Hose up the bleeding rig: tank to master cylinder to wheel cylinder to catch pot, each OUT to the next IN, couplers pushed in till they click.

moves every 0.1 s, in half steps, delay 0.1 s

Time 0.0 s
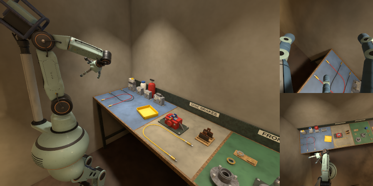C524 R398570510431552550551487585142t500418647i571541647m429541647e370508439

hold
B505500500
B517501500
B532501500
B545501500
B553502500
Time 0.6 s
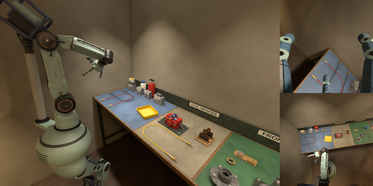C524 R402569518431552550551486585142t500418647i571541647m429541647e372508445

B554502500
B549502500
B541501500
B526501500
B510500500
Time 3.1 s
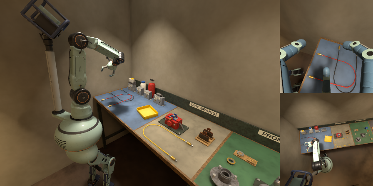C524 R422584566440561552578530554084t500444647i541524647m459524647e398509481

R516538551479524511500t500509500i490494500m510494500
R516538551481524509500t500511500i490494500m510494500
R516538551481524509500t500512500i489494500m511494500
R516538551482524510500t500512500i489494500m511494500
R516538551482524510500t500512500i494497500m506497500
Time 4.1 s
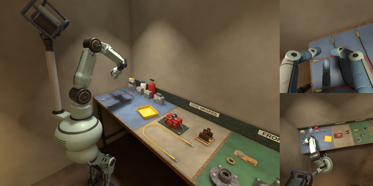C524 R431606595451568555582557501018t500479645i513507644m487507644e413518501

R515542549486526508500t500520491i478487485m522487485
R515542549488526509500t500498502i506503503m494503503
R515542549489526507500t500490505i512508506m488508506
R514542548489526507500
R514544548489526507500
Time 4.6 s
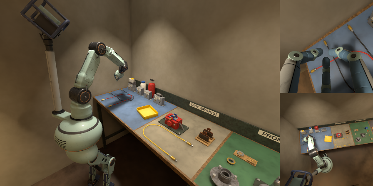C524 R436617608459572556574563474019t500481646i515508645m485508645e418525512

R514544548490526508500
R515546546490528508500
R513546545490528508500
R512546547490528508500
R512546547492526509500
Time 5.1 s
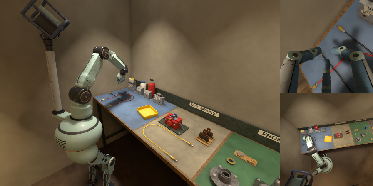C524 R440630621467574558558565451025t500479646i518510646m482510646e422533522

R513546545493526508500
R513548545493528508500
R511548544495530509500
R508550542495530509500
R509550540495530509500
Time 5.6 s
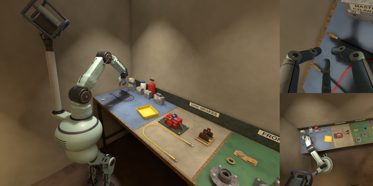C524 R444643634476576561537565434025t500479646i518510646m482510646e424544532

R507546535496526507500
R504540528497520505500
R502530520500512504500
R500520512
R500512504
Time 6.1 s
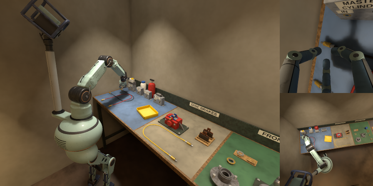C524 R445654641482576562521564426025t500479646i518510646m482510646e424554539

R501504503500500500500
hold
hold
R496526514t500498500i502501500m498501500
R493550531
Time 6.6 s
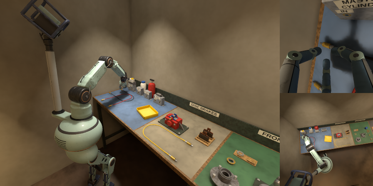C524 R445656642483576562520565426025t500479646i518510646m482510646e425555540

R491556534t500499500
R494542526
R494522510500498500500
R492508498500494500500
R489502491503480499500
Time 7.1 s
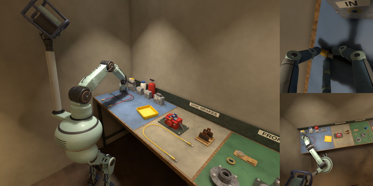C524 R443667648481577562521564426029t500477646i519511646m481511646e425566546

R488502488504464500500
R489502487507450504500
R489502487511442509500i500501501
R493504489513448510500
R496502491508462510500
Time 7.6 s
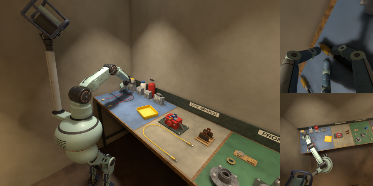C524 R439667645455571554546570445029t500477647i520510646m481511646e430574546

R498490496504480505500
R504474498502492504500i498501500
R524460484t500505498i493496497m506497498
R539456465500500500500t500511496i486492493m513493494
R531470472t500503499i496497498m503498499
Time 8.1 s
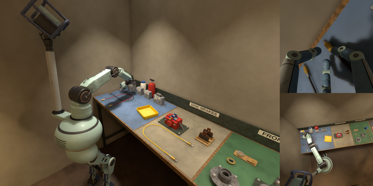C524 R442660641446568549550573454022t500480645i516509645m484509645e434579546

Rt500496502i505503503m496502503
R499500502m493504504
Ri505503502
R499502502
R491522516500502500500
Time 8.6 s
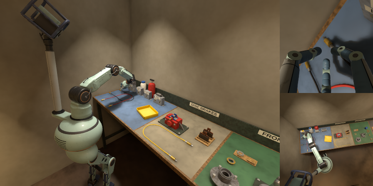C524 R444658639446568549550573454025t500479646i517510647m482510646e436574544

R480540530
R477542531500502500500
R481534524500504500500
R490526513
R497516505
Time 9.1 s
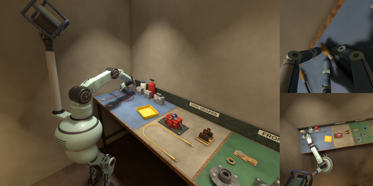C524 R440667645447568550549573453025t500479647i518510646m482510646e434583547

R500512500
Ri502503502m500503501
Rt500502499i499502500m503502499
Rt500509497i491498497m511498496
Rt500515493i483493491m519493490
Rt500517492i480491488m521490488
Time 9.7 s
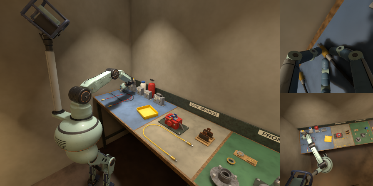C524 R440668645447568551549573453017t500482645i515506644m485506644e434584548

Rt500509496i487494493m513494493
Rt500509496i486494492m514493492
Rt500509495i484493490m516492490
R499500502t500510495i483493490
R500492500m517492489
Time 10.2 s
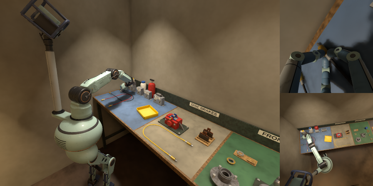C524 R440668646447568551549573453007t500488643i511504643m490504643e434585548

R500482500i483493489
R500472500t500508496
R500466500t500507496m518492488
R500460500
R498470499i482493488
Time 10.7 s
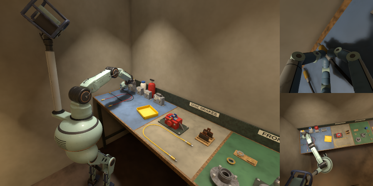C524 R440662646447568551549573453006t500490642i511504643m490505643e434581547

R500484500
hold
R500500500m518493488
hold
R503490495498504499500t500506497m519493488
R509470489495514497500
